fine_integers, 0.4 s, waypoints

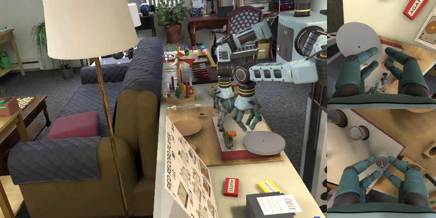R 377 -19 102, 0 0 -100, 53 -85 0, 22, tips 18 -18 131, 19 20 131, -19 11 129, -19 -11 129. L 340 277 179, -1 -2 -100, 96 27 -1, 14, tips 18 15 131, 19 -15 131, -19 -15 131, -19 14 131. Base. Camera 589 1355 772, 6 -91 -42, -100 -2 -10
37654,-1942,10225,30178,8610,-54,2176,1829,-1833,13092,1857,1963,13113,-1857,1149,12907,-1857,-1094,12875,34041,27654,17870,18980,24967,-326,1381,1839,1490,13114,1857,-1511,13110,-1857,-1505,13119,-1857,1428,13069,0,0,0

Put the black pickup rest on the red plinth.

37461,-1505,10242,31101,4357,-99,483,1872,730,11878,1857,-1958,10937,-1857,-1711,11162,-1857,1666,11245,34042,27615,17884,18981,24966,-326,1365,1840,1617,13123,1857,-1452,13040,-1857,-1413,13056,-1857,1435,13074,33,26,1
